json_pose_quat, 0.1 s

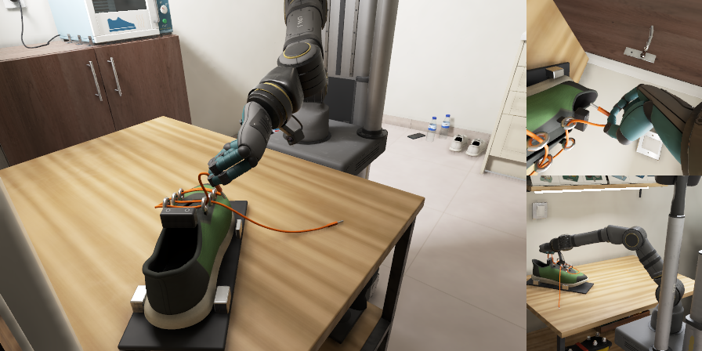R 653 231 981, 65 -54 -53, 68 73 8, 0, tips 15 33 90, 16 44 92, 6 38 52. Base. Camera 893 537 1193, -66 -57 -48, -64 77 -4
{"arm": {"position": [0.653, 0.231, 0.981], "rotation": [0.461, 0.337, 0.808, -0.144], "gripper": 0.000, "thumb": [0.015, 0.033, 0.090], "index": [0.016, 0.044, 0.092], "middle": [0.006, 0.038, 0.052]}, "base": [0.000, 0.000, 0.000]}

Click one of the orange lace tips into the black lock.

{"arm": {"position": [0.679, 0.209, 1.000], "rotation": [0.558, 0.314, 0.745, -0.187], "thumb": [0.018, 0.051, 0.078], "index": [0.020, 0.027, 0.078], "middle": [0.006, 0.037, 0.053]}}
